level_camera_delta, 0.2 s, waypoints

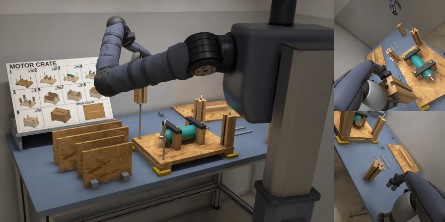R 667 536 1595, 1 100 -1, -85 1 53, 62, tips 15 8 125, 24 85 125, 6 85 125, -10 40 66, -21 39 60. L -86 396 1491, 0 100 0, -87 0 -50, 35, tips 15 -21 124, 24 -70 125, 6 -70 125, -10 -42 56, -22 -42 51. Base. Camera 737, 2 35 94, 100 -4 0

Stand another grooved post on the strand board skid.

R500500500500500500501t500500500i500500500m500500500r500500500l500500500 L500505500500500499485t501478495i499511497m500511496r500500500l501500500
